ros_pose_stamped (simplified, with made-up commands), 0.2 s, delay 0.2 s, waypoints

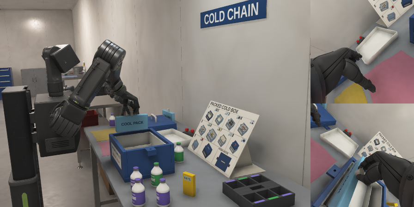R 406 85 251, 1 1 -100, 100 3 1, 12, tips 12 27 104, 19 51 105, 4 51 105, -9 36 47, -19 35 43. L 461 333 173, 0 0 -100, -100 0 0, 81, tips 13 10 103, 18 -89 104, 3 -90 105, -11 -90 102, -24 -88 86. Base. Camera 31 -1333 563, 33 93 -18, 94 -34 -4
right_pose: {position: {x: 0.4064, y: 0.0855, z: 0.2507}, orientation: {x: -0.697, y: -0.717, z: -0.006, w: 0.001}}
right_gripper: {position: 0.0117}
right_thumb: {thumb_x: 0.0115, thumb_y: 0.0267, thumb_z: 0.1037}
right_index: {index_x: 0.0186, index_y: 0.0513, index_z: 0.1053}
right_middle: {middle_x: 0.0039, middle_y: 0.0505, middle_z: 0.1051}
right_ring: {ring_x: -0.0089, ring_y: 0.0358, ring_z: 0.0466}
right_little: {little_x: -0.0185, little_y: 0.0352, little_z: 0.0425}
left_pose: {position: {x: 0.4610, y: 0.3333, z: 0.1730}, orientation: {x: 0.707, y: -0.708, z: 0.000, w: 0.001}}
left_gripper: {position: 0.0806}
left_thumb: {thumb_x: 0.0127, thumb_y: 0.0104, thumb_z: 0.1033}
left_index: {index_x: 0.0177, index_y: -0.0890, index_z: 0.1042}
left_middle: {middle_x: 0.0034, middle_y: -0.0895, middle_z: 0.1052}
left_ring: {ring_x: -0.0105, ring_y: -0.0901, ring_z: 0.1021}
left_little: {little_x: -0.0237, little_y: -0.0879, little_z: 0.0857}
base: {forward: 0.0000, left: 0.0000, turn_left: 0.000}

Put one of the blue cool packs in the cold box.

right_pose: {position: {x: 0.4064, y: 0.0845, z: 0.2348}, orientation: {x: -0.701, y: -0.713, z: -0.021, w: 0.002}}
right_gripper: {position: 0.0008}
right_thumb: {thumb_x: 0.0143, thumb_y: 0.0516, thumb_z: 0.0928}
right_index: {index_x: 0.0172, index_y: 0.0368, index_z: 0.0992}
right_middle: {middle_x: 0.0042, middle_y: 0.0373, middle_z: 0.0981}
right_ring: {ring_x: -0.0091, ring_y: 0.0360, ring_z: 0.0463}
right_little: {little_x: -0.0180, little_y: 0.0345, little_z: 0.0433}
left_pose: {position: {x: 0.4602, y: 0.3333, z: 0.1734}, orientation: {x: 0.706, y: -0.708, z: 0.000, w: 0.001}}
base: {forward: -0.0002, left: -0.0001, turn_left: 0.000}
